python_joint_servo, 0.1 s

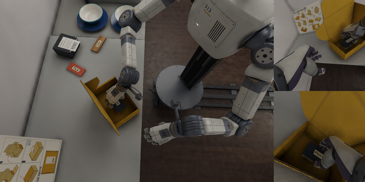R joints 52 18 -68 87 22 -76 60, 611 -28 833, 0 -1 -100, 100 4 0, 50, tips 14 13 124, 21 78 125, 4 78 125, -13 77 121, -27 74 109. L joints 24 32 -13 115 43 -86 26, 538 204 941, -4 -26 -97, -99 14 0, 40, tips 15 -20 125, 21 -74 125, 4 -74 126, -12 -75 122, -27 -77 109. Torso joints 709. Base. Camera 662 229 1728, -19 -26 -95, -83 55 1
right.servo_j([0.906, 0.318, -1.183, 1.516, 0.383, -1.324, 1.051])
right.gripper.move(0.050)
right.move_thumb(0.014, 0.013, 0.124)
right.move_index(0.021, 0.078, 0.125)
right.move_middle(0.004, 0.078, 0.125)
right.move_ring(-0.013, 0.077, 0.121)
right.move_little(-0.027, 0.074, 0.109)
left.servo_j([0.410, 0.564, -0.227, 2.009, 0.748, -1.503, 0.451])
left.gripper.move(0.040)
left.move_thumb(0.015, -0.020, 0.125)
left.move_index(0.021, -0.074, 0.125)
left.move_middle(0.004, -0.074, 0.126)
left.move_ring(-0.012, -0.075, 0.122)
left.move_little(-0.027, -0.077, 0.109)
torso.move(0.709)
base.move(0.000, 0.000, 0.000)

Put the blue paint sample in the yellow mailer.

right.servo_j([0.880, 0.315, -1.198, 1.482, 0.355, -1.275, 1.064])
right.gripper.move(0.035)
right.move_thumb(0.016, 0.042, 0.118)
right.move_index(0.020, 0.061, 0.122)
right.move_middle(0.004, 0.068, 0.123)
right.move_ring(-0.012, 0.074, 0.121)
left.servo_j([0.412, 0.564, -0.226, 2.009, 0.750, -1.505, 0.451])
left.gripper.move(0.039)
left.move_ring(-0.012, -0.074, 0.122)
left.move_little(-0.028, -0.077, 0.109)
torso.move(0.708)
